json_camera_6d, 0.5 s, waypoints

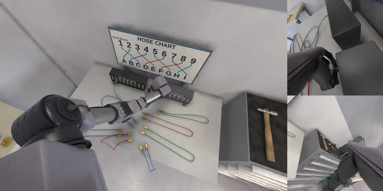R 364 477 427, 50 33 80, 67 -73 -12, 96, tips 15 -12 123, 26 105 124, 5 106 125, -16 106 122, -40 102 103. L 69 -2 967, 33 43 84, 95 -13 -30, 0, tips 14 -36 107, 22 -55 110, 5 -45 62, -12 -43 56, -28 -41 51. Base. Head 62 62. Camera 895, 0 -47 -88
{"right": {"position": [0.364, 0.477, 0.427], "rotation": [-0.550, -0.597, 0.584, 0.672, -0.732, -0.115], "gripper": 0.096, "thumb": [0.015, -0.012, 0.123], "index": [0.026, 0.105, 0.124], "middle": [0.005, 0.106, 0.125], "ring": [-0.016, 0.106, 0.122], "little": [-0.040, 0.102, 0.103]}, "left": {"position": [0.069, -0.002, 0.967], "rotation": [0.021, -0.892, 0.451, 0.945, -0.129, -0.300], "gripper": 0.000, "thumb": [0.014, -0.036, 0.107], "index": [0.022, -0.055, 0.110], "middle": [0.005, -0.045, 0.062], "ring": [-0.012, -0.043, 0.056], "little": [-0.028, -0.041, 0.051]}, "base": [0.000, 0.000, 0.000], "head": [1.078, 1.083]}

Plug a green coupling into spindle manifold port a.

{"right": {"position": [0.365, 0.475, 0.427], "rotation": [-0.550, -0.597, 0.584, 0.671, -0.732, -0.117], "gripper": 0.096, "thumb": [0.015, -0.012, 0.123], "index": [0.026, 0.105, 0.124], "middle": [0.005, 0.106, 0.125], "ring": [-0.016, 0.106, 0.122], "little": [-0.040, 0.102, 0.103]}, "left": {"position": [0.074, -0.011, 0.967], "rotation": [0.023, -0.895, 0.445, 0.944, -0.128, -0.305], "gripper": 0.000, "thumb": [0.019, -0.050, 0.100], "index": [0.021, -0.038, 0.099], "middle": [0.005, -0.045, 0.063], "ring": [-0.012, -0.043, 0.056], "little": [-0.028, -0.041, 0.050]}, "base": [0.000, 0.000, 0.000], "head": [1.078, 1.083]}
